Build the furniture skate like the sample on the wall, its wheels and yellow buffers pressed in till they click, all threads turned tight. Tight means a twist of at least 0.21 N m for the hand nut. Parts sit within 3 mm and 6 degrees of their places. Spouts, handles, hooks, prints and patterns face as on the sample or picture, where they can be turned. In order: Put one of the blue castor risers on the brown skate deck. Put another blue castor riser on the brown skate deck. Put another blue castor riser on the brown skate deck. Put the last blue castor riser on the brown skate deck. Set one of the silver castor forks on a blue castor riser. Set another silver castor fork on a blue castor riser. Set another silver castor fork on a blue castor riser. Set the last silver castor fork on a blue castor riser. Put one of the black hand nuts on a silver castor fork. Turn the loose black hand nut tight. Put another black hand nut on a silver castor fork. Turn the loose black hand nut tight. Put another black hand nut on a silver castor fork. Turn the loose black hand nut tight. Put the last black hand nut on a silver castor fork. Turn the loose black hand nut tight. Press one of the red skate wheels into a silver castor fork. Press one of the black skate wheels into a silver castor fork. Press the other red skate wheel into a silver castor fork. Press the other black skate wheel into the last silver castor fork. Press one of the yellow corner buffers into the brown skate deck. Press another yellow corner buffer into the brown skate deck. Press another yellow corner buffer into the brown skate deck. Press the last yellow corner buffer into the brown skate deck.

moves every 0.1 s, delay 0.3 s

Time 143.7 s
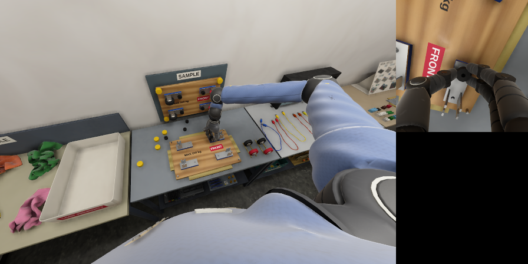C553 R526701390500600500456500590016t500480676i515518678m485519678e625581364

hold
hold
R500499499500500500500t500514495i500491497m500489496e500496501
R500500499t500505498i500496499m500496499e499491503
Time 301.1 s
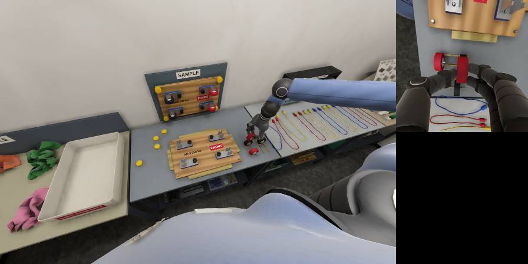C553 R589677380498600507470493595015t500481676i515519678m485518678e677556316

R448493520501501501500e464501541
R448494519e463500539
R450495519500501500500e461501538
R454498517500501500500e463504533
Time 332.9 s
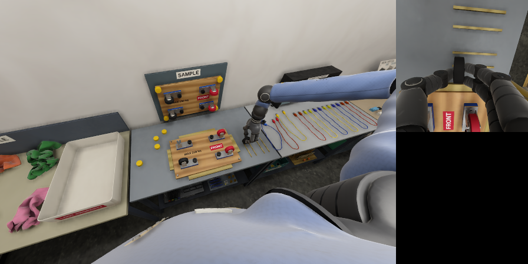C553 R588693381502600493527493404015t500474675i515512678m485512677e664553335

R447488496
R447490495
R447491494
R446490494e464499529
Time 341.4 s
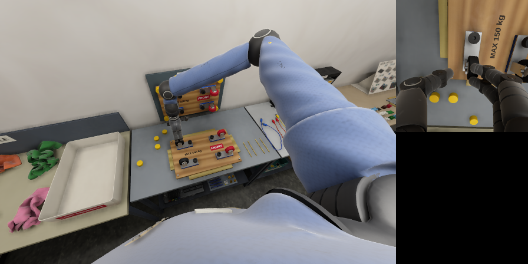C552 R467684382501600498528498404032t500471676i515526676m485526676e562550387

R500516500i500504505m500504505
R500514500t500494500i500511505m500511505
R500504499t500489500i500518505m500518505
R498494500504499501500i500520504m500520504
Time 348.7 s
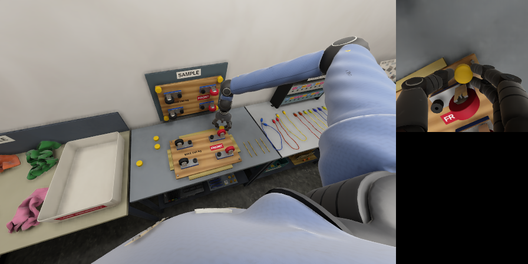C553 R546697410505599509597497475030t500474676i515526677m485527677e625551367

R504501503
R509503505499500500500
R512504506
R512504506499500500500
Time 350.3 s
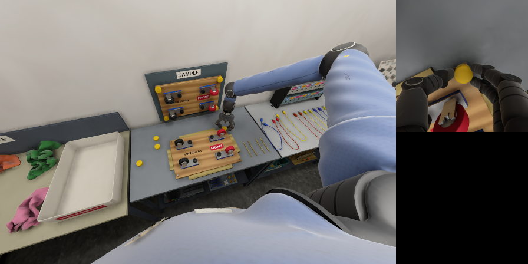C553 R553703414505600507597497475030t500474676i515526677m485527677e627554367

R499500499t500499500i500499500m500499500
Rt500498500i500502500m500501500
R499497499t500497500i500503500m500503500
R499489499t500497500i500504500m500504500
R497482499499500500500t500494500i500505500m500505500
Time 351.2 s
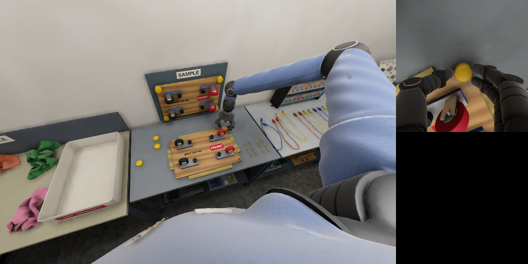C553 R552700414505600507597497475039t500469676i515531678m485531678e628553366

R492507501
R497507499
R500508498m500500501
R500511498i500501501
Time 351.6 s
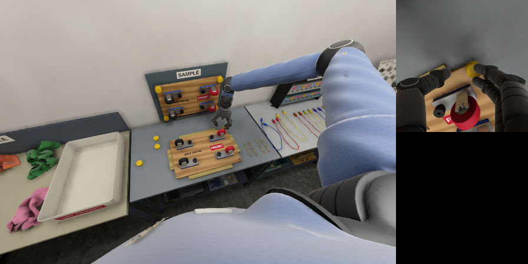C553 R546699416500600500597500475045t500466676i515533678m485533678e624553368

R500514499e496507502
R499516499i500502502m500501502e499509500
R499516499e500511500
Ri500502503m500501503e505510497
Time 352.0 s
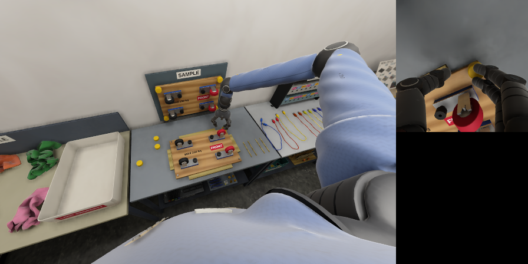C553 R545700417501600500597499475044t500466676i515532677m485533677e622555370

hold
R500516498m500501504
R500514498t500495501i500507504m500506504
R500504498i500509504m500507504
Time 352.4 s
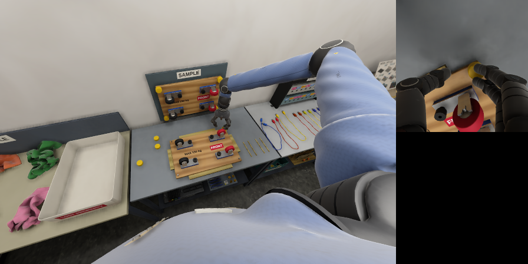C552 R545700418503600499597497475045t500466676i515533676m485533676e620554373

R498492498501499504500i500509504m500508504
R489483495501498504500t500498500i500509503m500508503
R475477492501497503500i500504500m500503500
R459480490501495501500i500498498m500498498
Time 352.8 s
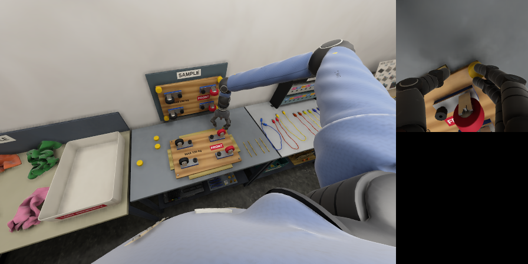C552 R545700417503600499597497475050t500462677i515534678m485535678e620553372

R449489489501494500500i500496498
R445496490500494500500i500497498e460502518
R445500490500494500500m500499499e458505517
R446502490500494500500e457506516
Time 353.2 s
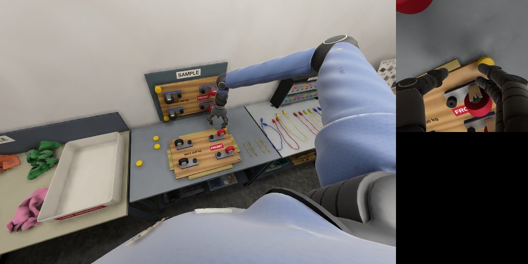C553 R534693414500600500598500480058t500461677i515542680m485541680e617550372

R447503489500494501500e457507514
R447501490500494501500
R446501490500494500500
R446503489500493500500
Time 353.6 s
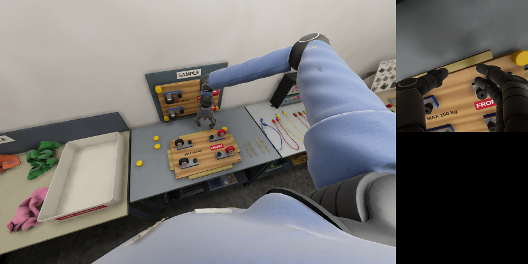C553 R512692410501600500599499489055t500460677i515538678m485538678e599551379

R445501489501493500500
R446502490501494500500
R446502489500494500500
R446502490500494501500e452507502
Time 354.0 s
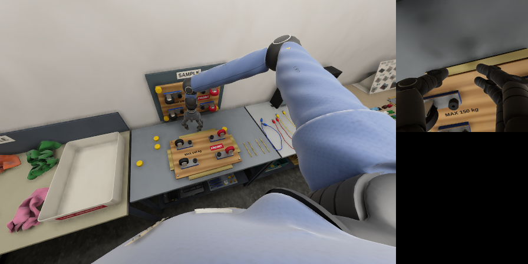C553 R488695406500600499600500499055t500460677i515538678m485538678e579554384

R446502490501494501500e451504500
R446502490501494500500e448508498
R446501489500494500500e448509496
R446503489500494500500
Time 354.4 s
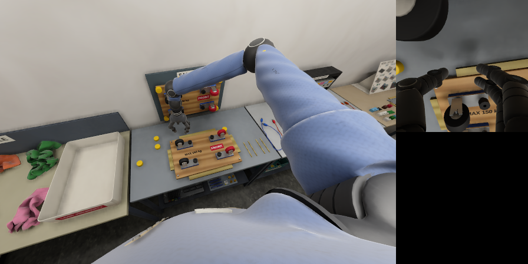C553 R465696402500600499600500508055t500460677i515538678m485538678e558557386

R447503490501493501500
R449506490501493501500
R454507491501494500500
R466508493501496500500
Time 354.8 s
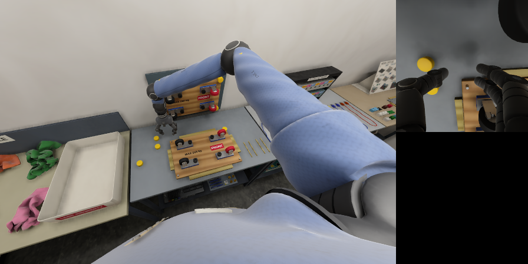C553 R442697398501600499599499517055t500460677i515538678m485538678e536559384

R479508495501497500500
R491505497
R497501498500499501500
hold
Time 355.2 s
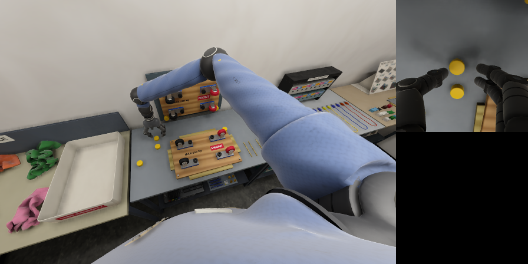C553 R423701395501600500597499526055t500460677i515538678m485538678e518563380

hold
R500504499t500505500i500496500m500496500
R500510500i500495500m500495500
R500514499t500501500i500499500m500499500
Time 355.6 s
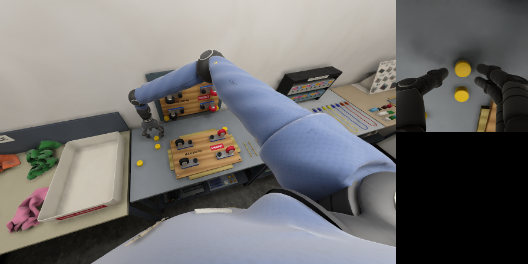C553 R421702394500600500596500528055t500460677i515538678m485538678e515564379

R499514499t500504499i500497500m500497500
R500509499t500501500m500499500
hold
hold
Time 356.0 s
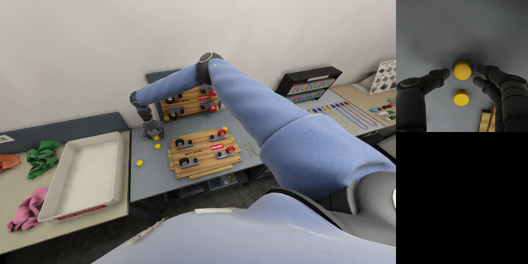C553 R421706394500600500596500528048t500464677i515535678m485535678e515567379

hold
Rt500509500i500492500m500492500
R499499499t500512500i500488500m500488500
Rt500512500i500488500m500488500
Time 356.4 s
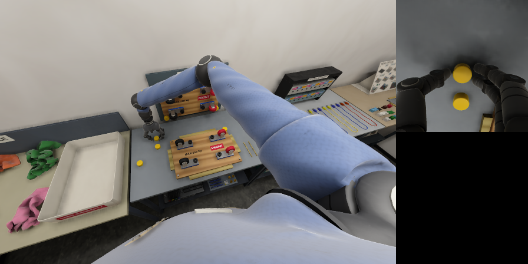C553 R421709394500600500596500528046t500465677i515533678m485534678e514568378

Rt500503499i500498499m500499499
Rt500507497i500496498m500497498
Rt500513495i500492497m500493497
Rt500513495i500490497m500491497
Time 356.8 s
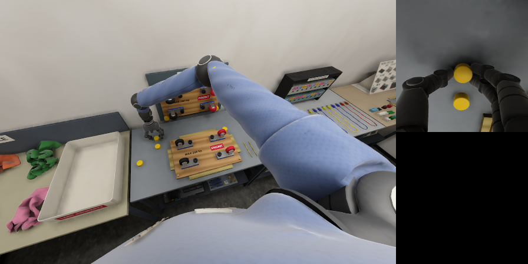C553 R421709395500600500596500528031t500472678i515526679m485526679e514568378

Rt500514495i500488496m500489497
R500495498
R502488497t500513496
R508481495
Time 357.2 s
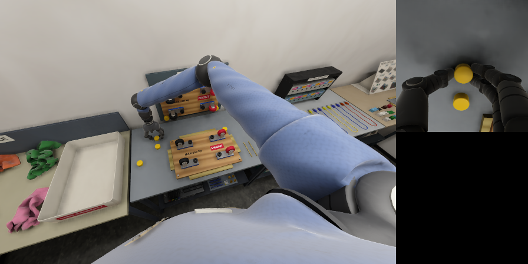C553 R421709394500600500596500528030t500474676i515527678m485527678e514568378

R516477490
R527476485500500499500
R536477481
R541481478500500499500
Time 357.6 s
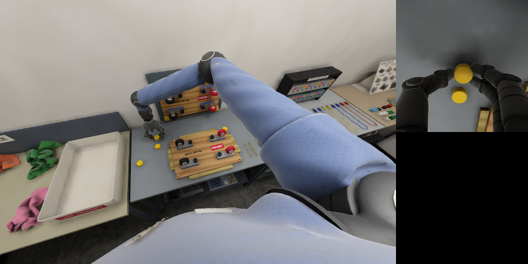C553 R424703393500600500596500528030t500474676i515526678m485526678e517565379

R543485478
R536492480
R524500486499500498500e517496502
R513504492
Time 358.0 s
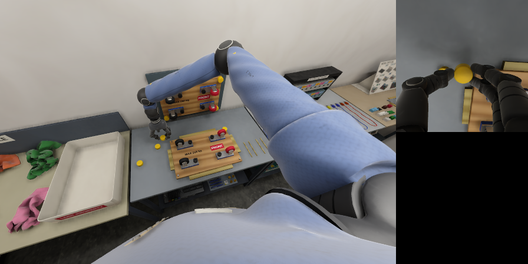C553 R439694385500600501596499528030t500474676i515526678m485526678e532558384

hold
R500500498
hold
hold
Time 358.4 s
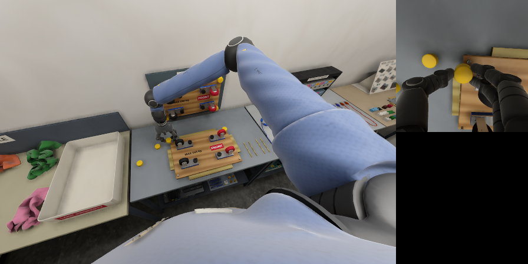C553 R449695380502600501596498528030t500474676i515526678m485526678e541555385

R502503503
R503507507
R504509508500501500500
R504509508
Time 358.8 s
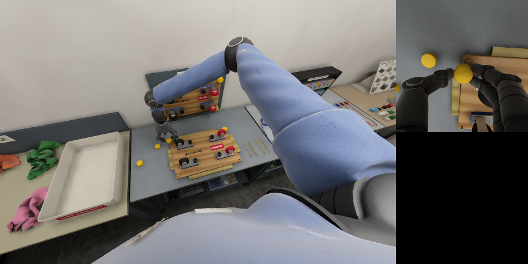C553 R449695380502600500596498528030t500474676i515526678m485526678e541556385

R504507506
R502504504501500500500
R501502501
R500502499
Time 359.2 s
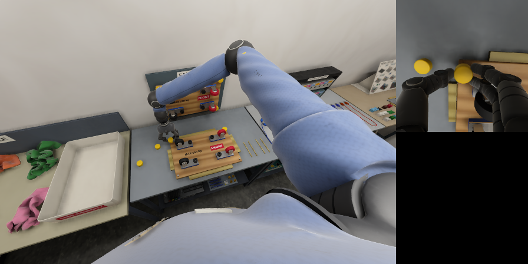C553 R451699384502600500596498527030t500474676i515526678m485526678e542558385

R499504499
R499506499
R499506498
R500506499
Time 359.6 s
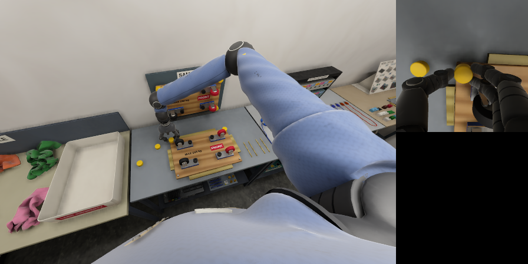C553 R451701385502600501596498527030t500474676i515526678m485526678e543559385

hold
hold
hold
R499499499t500507498i500494499m500495499
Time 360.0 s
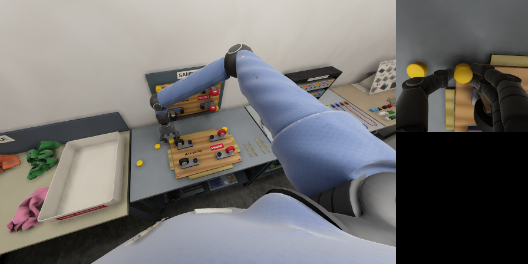C553 R451704385502600501596498527030t500474676i515526678m485526678e542561385

R499500499t500501500i500499500m500499500
Rt500498500i500502500m500502500
R500497499t500497500i500503500m500503500
R499489499t500496500i500504500m500504500
R497482498t500494500i500505500m500506500
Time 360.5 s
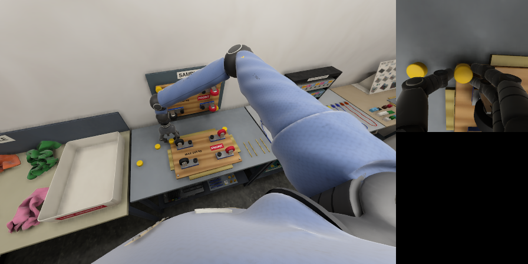C553 R451704385502600501596498527032t500473677i515527678m485527678e542562385

R490482496500500501500m500504500
R483488493499500501500
R481497493499500501500
R484504495
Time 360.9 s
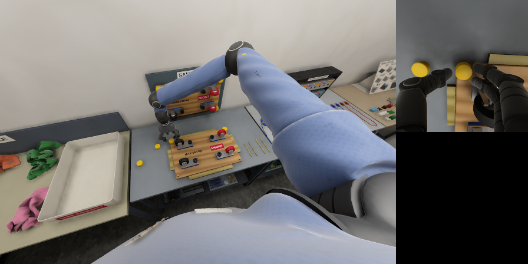C553 R450699385502600501596498527042t500467677i515532678m485532678e543559385

R491507497
R497507498
R500508499
R500511499m500501501
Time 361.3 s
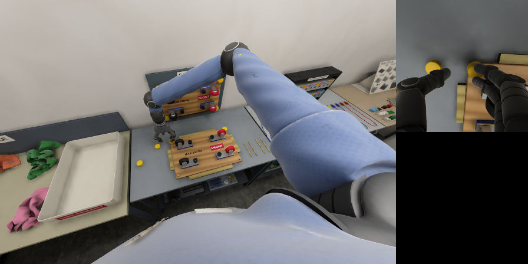C553 R444699383500600500596500527045t500465677i515533678m485533678e538559385

R500514499
R500516499i500502502
R499516499i500503503m500503503
hold
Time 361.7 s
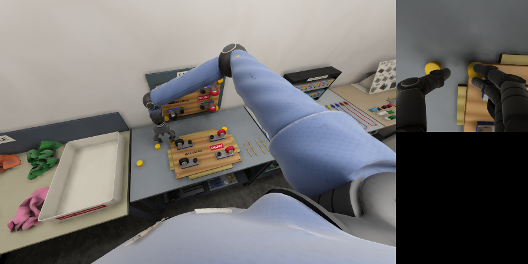C553 R443700384502600501596498527044t500465677i515532676m485532676e536561385

Rm500504504
R499516499499499504500i500504504m500504504
Rm500505504
R500516499i500504504m500505504
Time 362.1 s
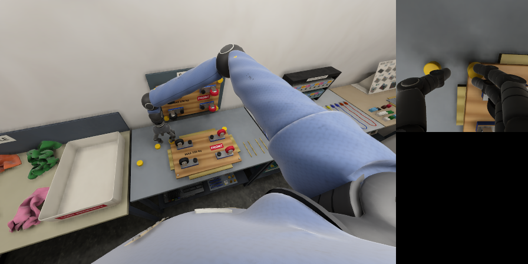C552 R443701384504600501596496526044t500465677i515532676m485532676e534561385

R500514499t500495500i500509504m500510504
R500504499i500510504m500511504
R499493498i500511504m500512504
R492484495i500510502m500511503
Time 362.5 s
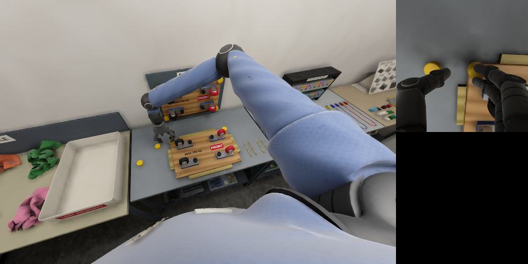C552 R443700384504600501596496527045t500465677i515533677m485532677e533561385

R480480490i500504500m500504500
R467492484i500497498m500496498
R461510483i500495498
R469519487i500496498m500495498
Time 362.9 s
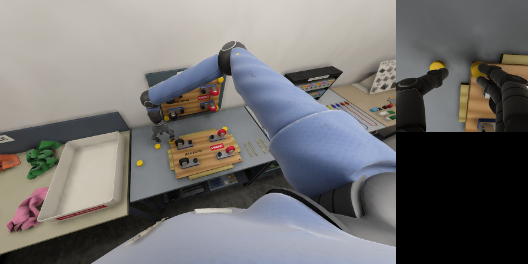C553 R440696381501600500596499527060t500461677i515543681m485544681e535559384

R483517493
R494510497
hold
hold
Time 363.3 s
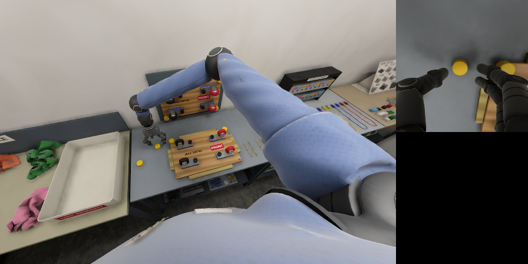C553 R428700377501600500596500527056t500460677i515539678m485539679e524563382

hold
R499505499t500505500i500496500m500496500
R499512498t500503500i500498500m500498500
R500515498t500507498i500494499m500494499
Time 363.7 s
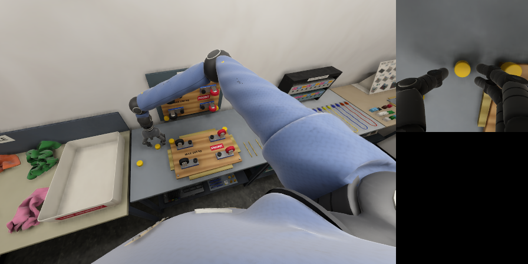C553 R426702376500600500596500527055t500460677i515538678m485538678e522565381

R500514499t500502500i500499500m500498500
R500509499t500507499i500495499m500495499
R499502499501500500500t500499501i500499501m500499501
Ri500499500
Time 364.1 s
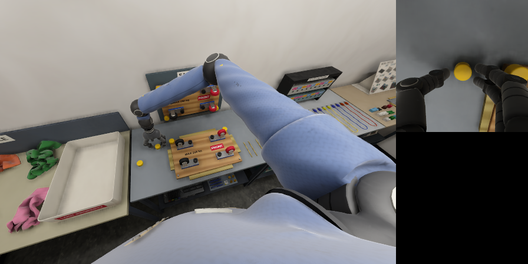C553 R427707376500600500596500527047t500465676i515535678m485534678e521567380

Rm500501500
Rt500504500i500496500m500496500
Rt500512500i500488500m500487500
Rt500512500m500488500
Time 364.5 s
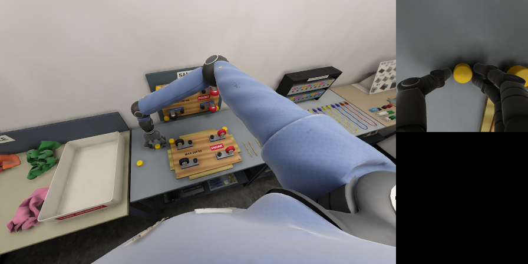C553 R426709376500600501596500527044t500466677i515533678m485533678e520569380

Rt500501500i500499500m500499500
Rt500505497i500498498m500498498
Rt500510496i500494497m500494497
Rt500514495i500491497m500490497
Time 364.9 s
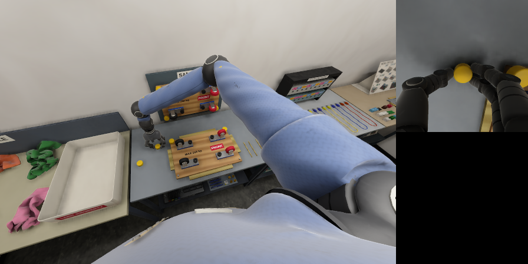C553 R426708376500600501596500527031t500472678i515526679m485526679e520569380

R500499499t500512496
R500498499t500512496i500490497m500489497e498497500
R500492498t500512496
R502484495
R507479488
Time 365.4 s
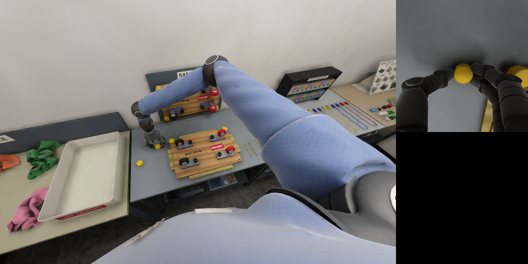C553 R427709376500600501596500527030t500474676i515527678m485526678e521569380

R512478480
R519481470
R525486462500500499500
R527488458
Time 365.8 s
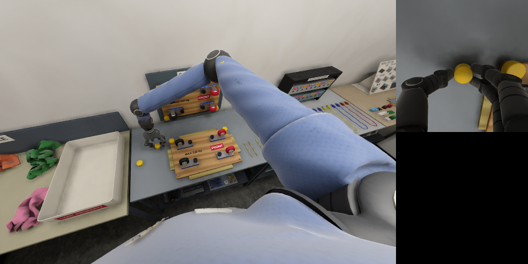C553 R428703374500600501596500527030t500474676i515527677m485526678e523564381

R527489456
R529489456
R529489456499500498500
R528488456
